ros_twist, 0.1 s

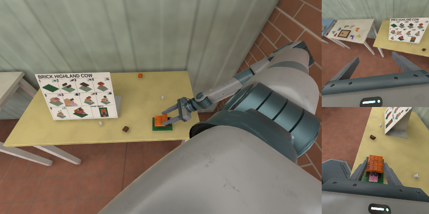R 388 -345 75, 50 56 -67, 75 -66 1, 62. L 461 398 594, 68 -3 -73, -24 -95 -18, 128. Base. Head -43 55. Camera 103 -48 780, 42 -39 -82, -68 -73 0

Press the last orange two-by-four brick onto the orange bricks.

right_twist: {linear: {x: 0.000, y: 0.000, z: 0.000}, angular: {x: 0.00, y: 0.00, z: 0.00}}
right_gripper: {position: 0.052}
left_twist: {linear: {x: 0.000, y: 0.000, z: 0.000}, angular: {x: 0.00, y: 0.00, z: 0.00}}
left_gripper: {position: 0.128}
cmd_vel: {linear: {x: 0.000, y: 0.000}, angular: {z: 0.00}}
head: {pan: 0.00, tilt: 0.00}
